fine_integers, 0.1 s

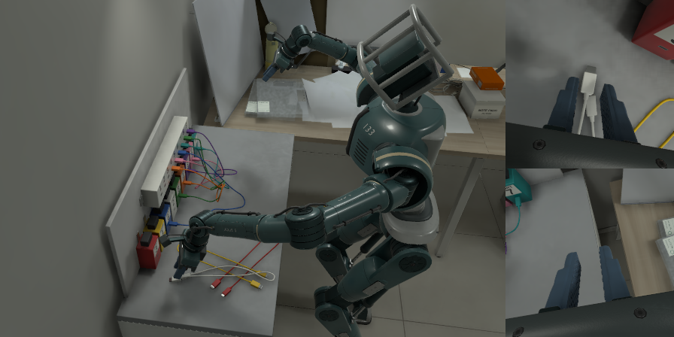R 461 -408 261, 57 -1 -82, 0 -100 1, 22. L 625 369 48, 39 9 -92, 21 -98 0, 25. Base. Camera 318 1189 1175, 9 -75 -65, -99 -13 2
46127,-40828,26059,29892,24,9396,2187,62465,36912,4827,-30166,-3268,-6252,2487,0,0,0

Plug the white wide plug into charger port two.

46134,-40855,26018,29898,23,9395,2187,62417,36857,4451,-30151,-3274,-6243,2487,9,-4,-1
